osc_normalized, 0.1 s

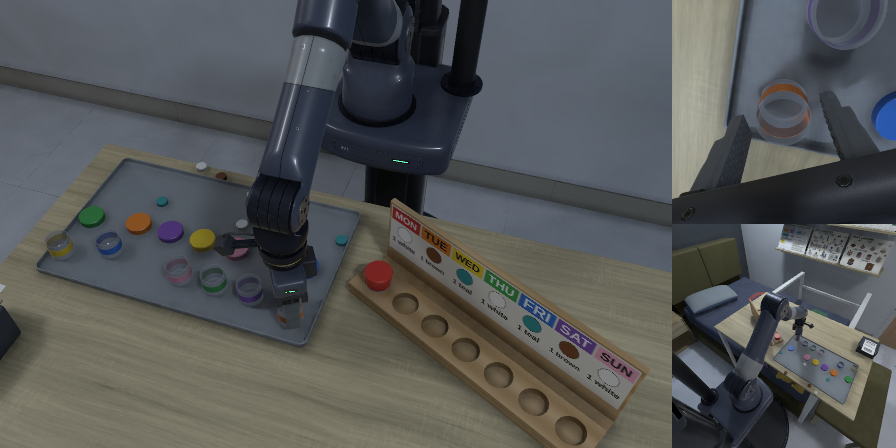R 592 23 42, 0 0 -100, -85 -53 -1, 58. Base. Camera 1118 302 871, -63 -24 -74, -34 94 -1

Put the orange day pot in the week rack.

[0.001, 0.001, -0.006, 0.000, 0.000, 0.000, 0.31, 0.000, 0.000, 0.000]
